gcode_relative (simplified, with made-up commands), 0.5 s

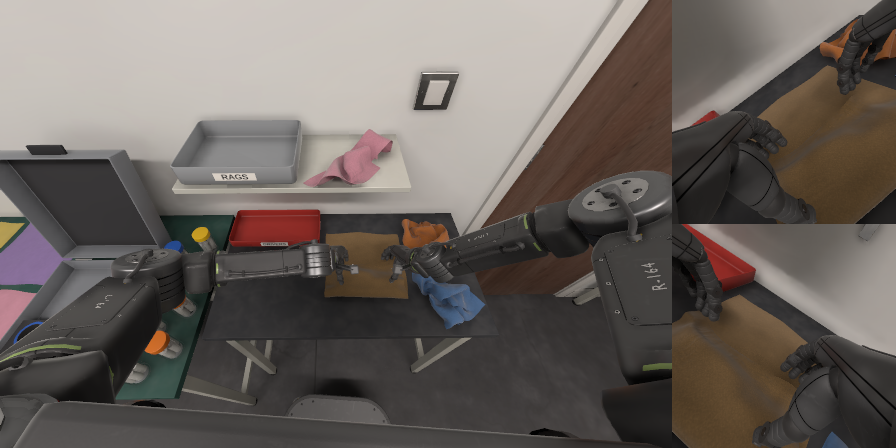R 496 -129 57, -10 26 -96, 98 19 -5, 63, tips 12 2 105, 17 77 106, 3 77 106, -11 78 102, -23 78 91. L 481 3 63, -10 -23 -97, -99 8 9, 66, tips 12 0 105, 18 -78 105, 3 -79 105, -11 -79 102, -23 -79 90. Base. Camera 131 4 707, 63 4 -78, 6 -100 0

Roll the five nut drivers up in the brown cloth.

T1 G91 G1 X-18.9 Y-0.7 Z3.9 A-4.2 B-3.5 C-0.8 S80.6
T1 M100 (thumb) -0.1 -10.2 -2.0
T1 M100 (index) 0.1 9.6 -1.9
T1 M100 (middle) 0.0 11.1 -0.9
T1 M100 (ring) -0.1 10.0 0.2
T1 M100 (little) 0.0 7.4 -4.4
T2 G91 G1 X-12.9 Y-4.8 Z-1.6 A2.8 B-4.3 C0.4 S80.6
T2 M100 (thumb) 0.9 7.5 -1.4
T2 M100 (index) 0.1 -8.5 -0.9
T2 M100 (middle) 0.0 -8.9 0.1
T2 M100 (ring) -0.1 -8.7 0.5
T2 M100 (little) -0.1 -6.5 -2.8
